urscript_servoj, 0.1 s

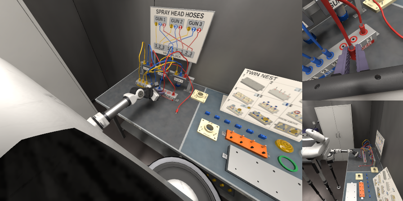R joints -106 76 95 114 82 32 33, 724 257 95, 83 -32 -46, -42 -90 -12, 13. Torso joints 666. Base. Camera 236 42 596, 56 36 -75, 53 -85 0
servoj([-1.8465, 1.3339, 1.6498, 1.9820, 1.4284, 0.5512, 0.5801])
rq_move(224)
set_torso([0.666])
set_base([0.000, 0.000, 0.0000])

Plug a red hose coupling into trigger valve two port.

servoj([-1.8598, 1.2327, 1.6523, 1.9804, 1.4038, 0.4759, 0.5856])
rq_move(254)
